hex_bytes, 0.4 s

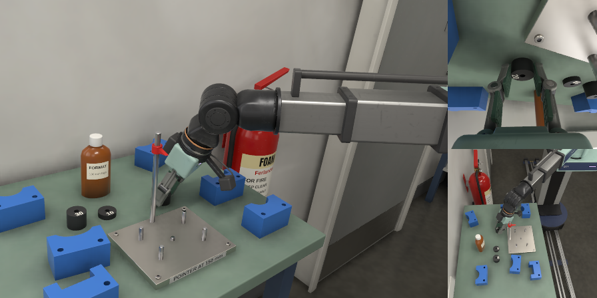R -65 450 736, -38 91 16, -39 0 -92, 32. Camera 472, 5 42 91, 99 -13 0

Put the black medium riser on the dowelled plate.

8AD91953175680068DC88
